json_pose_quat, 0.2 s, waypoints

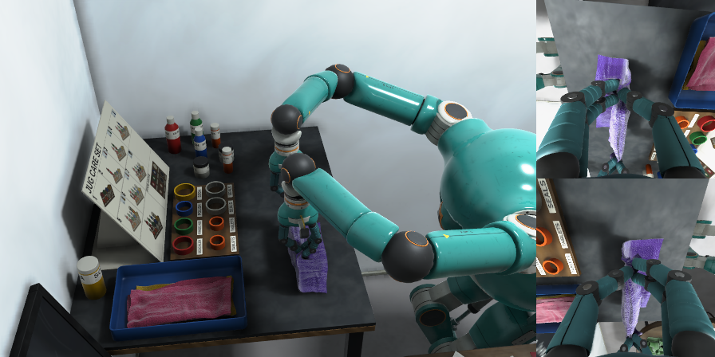R 559 -101 132, 0 1 -100, -100 -2 0, 0, tips 0 2 143, 12 16 145, -12 15 146. L 558 93 131, 0 0 -100, 100 2 0, 0, tips 0 -2 143, 12 -16 146, -12 -17 145. Base. Camera 692 1071 1110, -6 -79 -61, -100 9 -3
{"right": {"position": [0.559, -0.101, 0.132], "rotation": [0.003, -0.715, 0.699, 0.003], "gripper": 0.000, "thumb": [0.000, 0.002, 0.143], "index": [0.012, 0.016, 0.145], "middle": [-0.012, 0.015, 0.146]}, "left": {"position": [0.558, 0.093, 0.131], "rotation": [0.001, 0.701, 0.713, -0.001], "gripper": 0.000, "thumb": [0.000, -0.002, 0.143], "index": [0.012, -0.016, 0.146], "middle": [-0.012, -0.017, 0.145]}, "base": [0.000, 0.000, 0.000]}

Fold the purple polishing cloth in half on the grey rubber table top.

{"right": {"position": [0.575, -0.100, 0.116], "rotation": [0.000, -0.715, 0.699, 0.003], "thumb": [0.000, 0.009, 0.139], "index": [0.012, 0.009, 0.143], "middle": [-0.012, 0.008, 0.143]}, "left": {"position": [0.574, 0.094, 0.115], "rotation": [0.003, 0.701, 0.713, 0.000], "thumb": [0.000, -0.010, 0.138], "index": [0.012, -0.006, 0.142], "middle": [-0.012, -0.011, 0.143]}}
